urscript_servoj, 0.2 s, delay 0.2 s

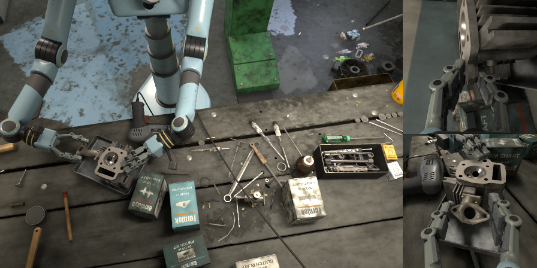R joints 50 20 43 84 -92 90, 646 -230 99, 21 92 -34, 98 -22 2, 55. L joints 47 -12 46 64 -53 -169, 714 -73 92, 49 -84 -24, -12 21 -97, 15. Torso joints 396. Camera 1063 175 1019, -45 0 -90, 5 100 -2
servoj([0.8746, 0.3415, 0.7509, 1.4604, -1.5981, 1.5692]) # right
rq_move(120) # right
servoj([0.8215, -0.2118, 0.8008, 1.1088, -0.9165, -2.9522]) # left
rq_move(218) # left
set_torso([0.396])

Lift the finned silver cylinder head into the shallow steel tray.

servoj([0.8718, 0.3368, 0.7465, 1.4578, -1.5849, 1.5767]) # right
rq_move(46) # right
servoj([0.8292, -0.2116, 0.7796, 1.0993, -0.9225, -2.9518]) # left
rq_move(166) # left
